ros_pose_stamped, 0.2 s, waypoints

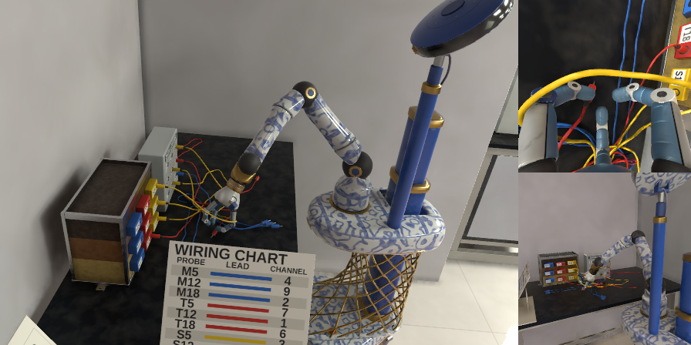R 614 158 35, 50 27 -82, 78 -55 30, 27, tips 0 -24 134, 18 11 133, -20 6 132. Base. Camera 710 1411 990, -17 -85 -50, -99 15 7
pose: {position: {x: 0.6140, y: 0.1585, z: 0.0353}, orientation: {x: 0.826, y: 0.476, z: 0.301, w: 0.007}}
gripper: {position: 0.0273}
thumb: {thumb_x: 0.0000, thumb_y: -0.0239, thumb_z: 0.1338}
index: {index_x: 0.0176, index_y: 0.0106, index_z: 0.1328}
middle: {middle_x: -0.0195, middle_y: 0.0064, middle_z: 0.1320}
base: {forward: 0.0000, left: 0.0000, turn_left: 0.000}

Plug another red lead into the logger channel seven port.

pose: {position: {x: 0.6132, y: 0.1370, z: 0.0436}, orientation: {x: 0.833, y: 0.480, z: 0.274, w: 0.007}}
gripper: {position: 0.0252}
thumb: {thumb_x: 0.0000, thumb_y: -0.0213, thumb_z: 0.1333}
index: {index_x: 0.0175, index_y: 0.0107, index_z: 0.1329}
middle: {middle_x: -0.0175, middle_y: 0.0104, middle_z: 0.1330}
base: {forward: -0.0001, left: -0.0001, turn_left: 0.000}
